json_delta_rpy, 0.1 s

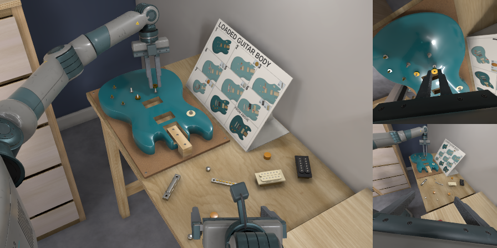R 551 -69 368, 14 73 -67, 98 -21 -3, 128. L 527 711 99, 0 -32 -95, 100 0 0, 20. Base. Camera 355 -528 1101, 16 70 -70, 97 -24 -1

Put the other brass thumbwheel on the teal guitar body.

{"left": {"position": {"x": 0.0, "y": -0.1, "z": -1.2}, "grip": 0.11}}
